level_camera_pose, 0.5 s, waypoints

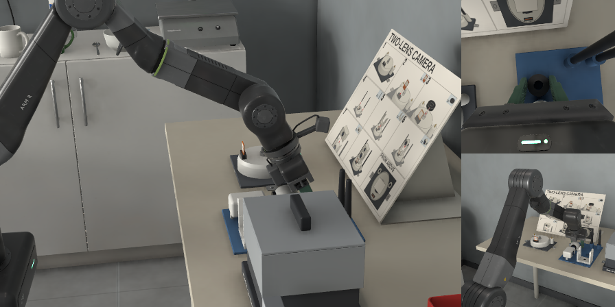R 139 676 1325, 44 90 6, 13 0 -99, 43. Camera 698, -1 39 92, 100 3 0
R535669581544590506513500401043

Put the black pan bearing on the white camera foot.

R537656581544590506513500401033
